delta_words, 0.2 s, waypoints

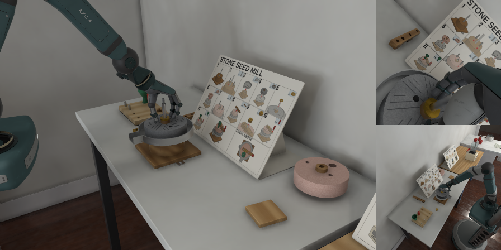R -97 448 1050, 0 100 0, 86 0 51, 42, tips 15 18 124, 24 75 126, 7 76 125. Base. Camera 579, -2 42 91, 100 5 0

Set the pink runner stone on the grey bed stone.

R up 60 tipaway 0 open 1t500500500i500501500m500500500 B500500499
